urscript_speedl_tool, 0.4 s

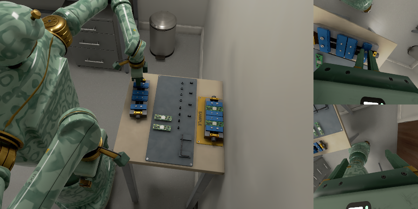R -148 649 229, 0 100 0, -13 0 -99, 110. L -75 897 717, 1 100 0, -5 0 100, 12. Base. Camera 1804, 1 83 55, 100 -1 0

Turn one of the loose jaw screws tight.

speedl(in_tool([0.000, 0.000, 0.000, 0.00, 0.00, 0.00]), a=5) # right
rq_move(0) # right
speedl(in_tool([0.000, 0.000, 0.000, 0.00, 0.00, -2.14]), a=5) # left
rq_move(228) # left
set_base([0.000, 0.000, 0.000])
